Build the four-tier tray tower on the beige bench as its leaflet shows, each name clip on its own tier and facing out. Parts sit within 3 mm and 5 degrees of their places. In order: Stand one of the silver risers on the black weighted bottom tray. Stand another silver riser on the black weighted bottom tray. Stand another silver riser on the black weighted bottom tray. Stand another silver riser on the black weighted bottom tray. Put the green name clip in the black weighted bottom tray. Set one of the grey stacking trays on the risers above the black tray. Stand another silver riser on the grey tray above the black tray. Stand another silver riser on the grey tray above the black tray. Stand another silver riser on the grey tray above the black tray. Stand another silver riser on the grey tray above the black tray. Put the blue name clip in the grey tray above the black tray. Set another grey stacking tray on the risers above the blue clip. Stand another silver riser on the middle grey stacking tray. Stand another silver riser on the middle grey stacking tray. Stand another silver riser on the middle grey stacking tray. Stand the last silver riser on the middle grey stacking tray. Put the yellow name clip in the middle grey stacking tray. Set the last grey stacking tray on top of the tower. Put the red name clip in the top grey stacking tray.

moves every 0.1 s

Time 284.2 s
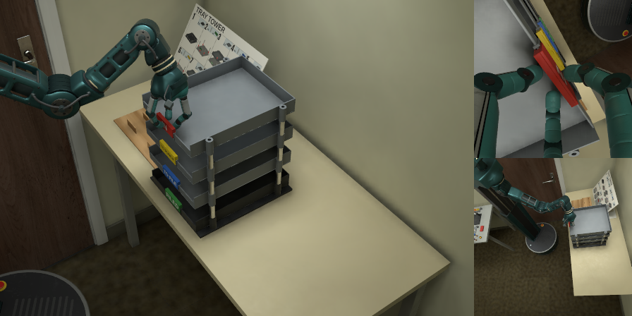C544 R455760558490600498411492545028t500478653i519511652m481511652e390736553

R500484500t500490500i509505500m491505501
R500475500500501498500t500485500i513507500m487508500
R499468500501501496500t500484500i515508500m485509500
R499466500501500494500
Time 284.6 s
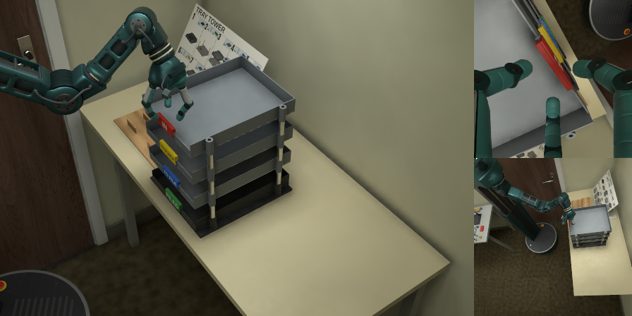C544 R455750558494600499411495545057t500462653i531518653m469518653e393733553

R499466499501500492500
R499474500501500494500
R500482500501499496500
R500491500
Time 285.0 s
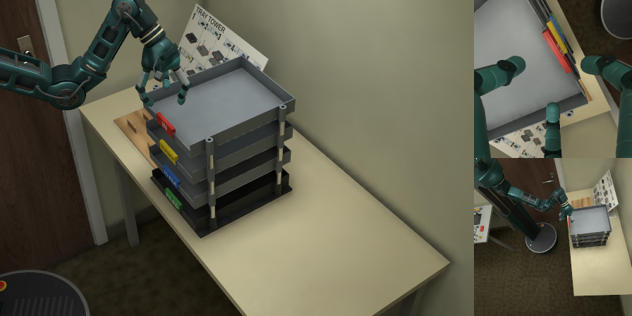C544 R455738558503600500411503545070t500457653i537522653m463522653e395730554

hold
hold
hold
hold
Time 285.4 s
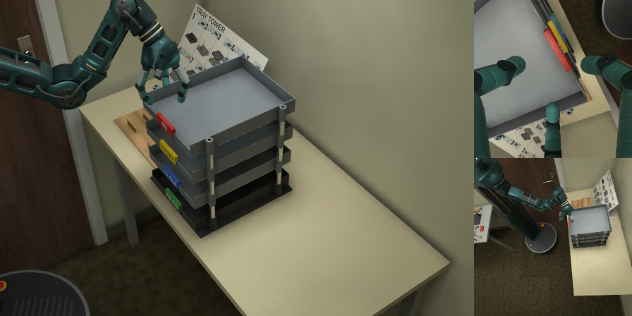C544 R455738558503600500411503545070t500457653i537522653m463522653e395730554

hold
hold
hold
hold
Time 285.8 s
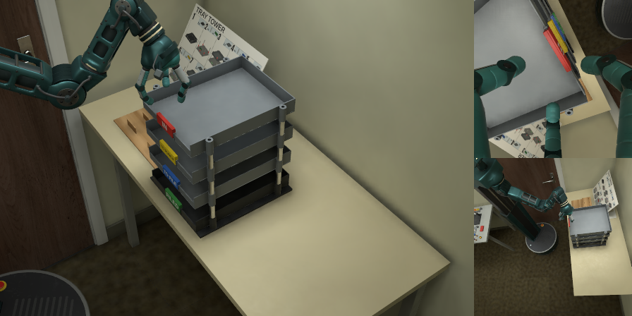C544 R455738558503600500411503545070t500457653i537522653m463522653e395730554

done
